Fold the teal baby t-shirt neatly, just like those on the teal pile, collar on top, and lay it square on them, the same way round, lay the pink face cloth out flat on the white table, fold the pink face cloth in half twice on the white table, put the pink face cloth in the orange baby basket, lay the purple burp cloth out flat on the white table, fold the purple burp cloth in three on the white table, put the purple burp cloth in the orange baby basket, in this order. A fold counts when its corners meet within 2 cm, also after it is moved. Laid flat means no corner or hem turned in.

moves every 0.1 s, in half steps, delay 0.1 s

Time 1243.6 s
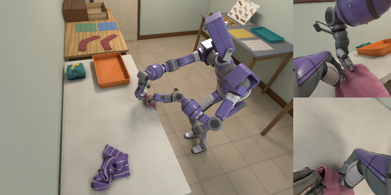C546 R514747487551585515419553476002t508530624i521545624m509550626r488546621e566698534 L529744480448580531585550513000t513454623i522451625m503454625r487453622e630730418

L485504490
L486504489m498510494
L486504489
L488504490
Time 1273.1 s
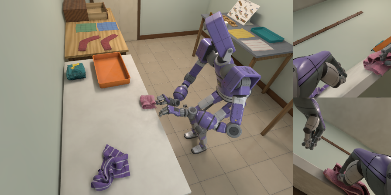C546 R537756486408509462492400496000t516540623i517555624m506545563r490543556e620751564 L545748451421562500562579500000t514457623i522449626m504450625r487449622e662736412

R510500495
R513500492
R514500490
R514500490
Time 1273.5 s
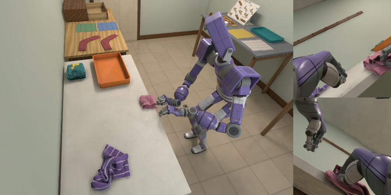C546 R539756484408509462492400496000t516540623i517555624m506545563r490543556e621752564 L545748451421562500562579500000t514457623i522449626m504450625r487449622e662736412

R512500489
R511500486
R513500484
R510502485
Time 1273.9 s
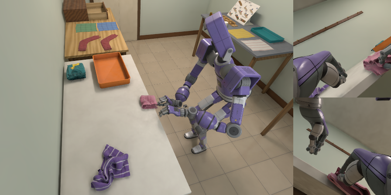C546 R542756482408508462492400496000t516540623i517555624m506545563r490543556e623752563 L545748451421562500562579500000t514457623i522449626m504450625r487449622e662736412

R509502487
R505500489
R504500491
hold
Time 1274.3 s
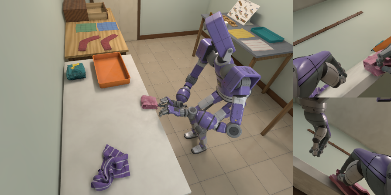C546 R544756479408509462492400496000t516540623i517555624m506545563r490543556e623752561 L545748451421562500562579500000t514457623i522449626m504450625r487449622e662736412

hold
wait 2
R500498500499498497500
R500494500
R500492500500498500500
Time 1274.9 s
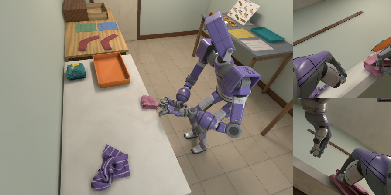C546 R544756479408509462492400497000t516540623i517555624m506545563r490543556e623752560 L545748451421562500562579500000t514457623i522449626m504450625r487449622e662736412

R500488500
R498486499
R498486496
R499488494
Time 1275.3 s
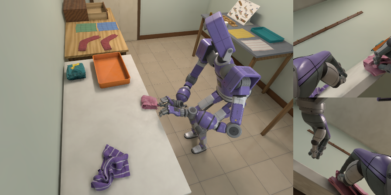C546 R544754479408509461492400496000t516540623i517555624m506545563r490543556e623752561 L545748451421562500562579500000t514457623i522449626m504450625r487449622e662736412

R497492493498502499500
R497494491498504499500
R495494485500506500500
R496496483
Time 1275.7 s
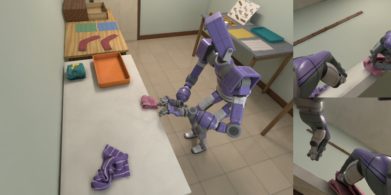C546 R543752477408509462491400497000t516540623i517555624m506545563r490543556e623753560 L545748451421562500562579500000t514457623i522449626m504450625r487449622e662736412

R496500488500504500500
R497506493
R498510496
R499510497
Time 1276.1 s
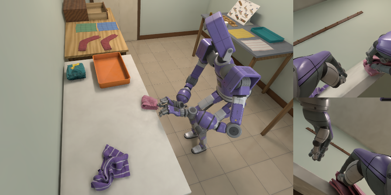C546 R542752475407509465491400497000t516540623i517555624m506545563r490543556e623753556 L545748451421562500562579500000t514457623i522449626m504450625r487449622e662736412

R498508499
hold
R500502500
hold
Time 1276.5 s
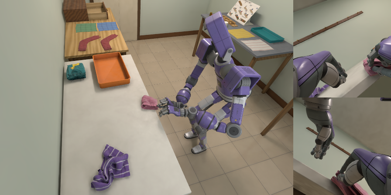C546 R542754475407509465491400497000t516540623i517555624m506545563r490543556e623753555 L545748451421562500562579500000t514457623i522449626m504450625r487449622e662736412

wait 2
Rt503526487i505474486m500500501
Rt501514494i502486494m500499505r500498504
Rt499500500i500499500m500499509r500498507
Rt499494501i499505501m500499506r500499507
Rt499494501i499505501r500499506
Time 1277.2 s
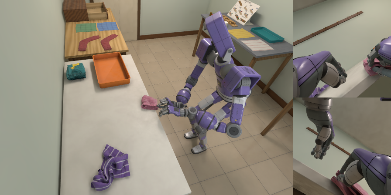C546 R542754475407509465491400497000t516539623i516556625m506544569r490541561e623753555 L545748451421562500562579500000t514457623i522449626m504450625r487449622e662736412

Rt499494501i499505501m500500502
Rt500498501i500502501
Rm500500502
Ri500499500m500500502
hold
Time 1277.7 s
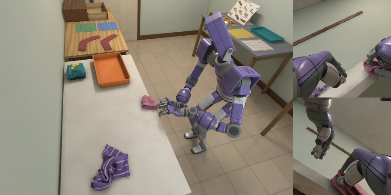C546 R542754475407509465491400497003t515533625i516560626m506544573r490540566e623753555 L545748451421562500562579500000t514457623i522449626m504450625r487449622e662736412

hold
R502502501
hold
R503506502502502501500
R507506504502504501500e513502494
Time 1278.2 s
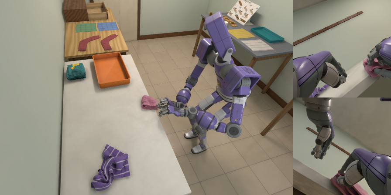C546 R542754475407509465491400497003t515534625i516560626m507544574r490540566e623753555 L545748451421562500562579500000t514457623i522449626m504450625r487449622e662736412

R510508507
R512508510
R515508517
R519506519
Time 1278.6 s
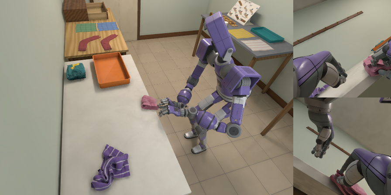C546 R544756477406509466491400497003t515534625i516560626m507544574r490540566e625753556 L545748451421562500562579500000t514457623i522449626m504450625r487449622e662736412

R517504521
R517506521501500498500
R514504519
R510502514
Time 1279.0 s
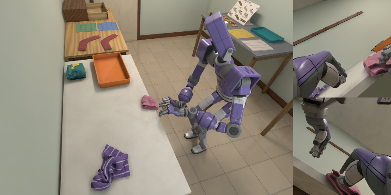C546 R548757481406510466491401496003t515534625i516560626m507544574r490540566e628753560 L545748451421562500562579500000t514457623i522449626m504450625r487449622e662736412

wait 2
R500500500 Lt501498500
hold
Rt500499500i500502500
Rt500493500i499507500 L493496503499500497500
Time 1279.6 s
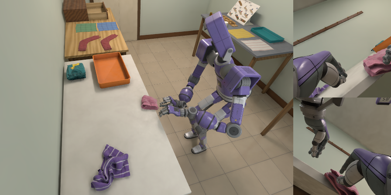C546 R549757482406510466491401496003t515534625i516560626m507544574r490540566e629753562 L545748451421562500562579500000t514457623i522449626m504450625r487449622e662736412

Rt500489500i499512500 L490492505500502493500m500501499
R498500499 L482488510502504487500
R498498496 L475488512502506482500
L470486516500508478500
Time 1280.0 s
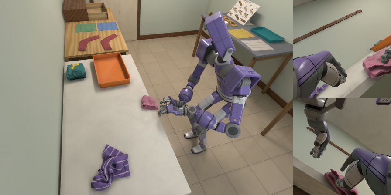C546 R549757482406510467491401496017t515524625i515570626m507544574r490540566e629753562 L543746452424566501566576500000t514457623i522449626m504450625r487449622e658734410

R498498496499500502500 L467488517498510477500
R497498493 L466490519497510475500
R495496492 L466492519497510475500t500499499
R497496493498502499500 L465494520497510475500
